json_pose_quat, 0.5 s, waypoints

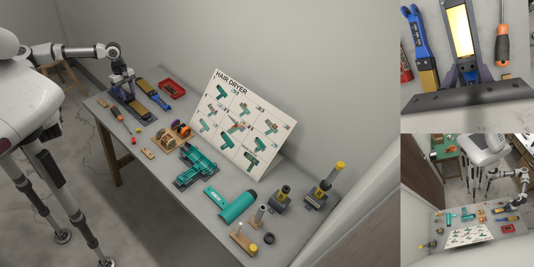R 663 -29 59, -9 -32 -94, -96 29 0, 43. Base. Camera -141 -793 1021, 60 27 -75, 48 -87 7
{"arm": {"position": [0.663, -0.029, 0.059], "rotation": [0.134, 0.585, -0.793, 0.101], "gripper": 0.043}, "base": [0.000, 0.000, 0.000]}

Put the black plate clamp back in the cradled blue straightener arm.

{"arm": {"position": [0.663, -0.029, 0.048], "gripper": 0.037}}
